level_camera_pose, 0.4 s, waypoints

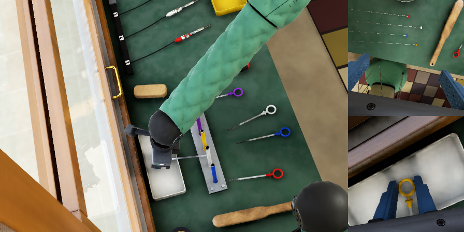R -212 1293 521, -26 97 0, 1 0 100, 27. L 128 1008 225, 0 100 0, -24 0 97, 110. Camera 1311, -12 89 45, 99 13 0
R447823380474597500501500600027 L532752306500600500476500597110

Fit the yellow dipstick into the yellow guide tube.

R455795380474596501503500600000
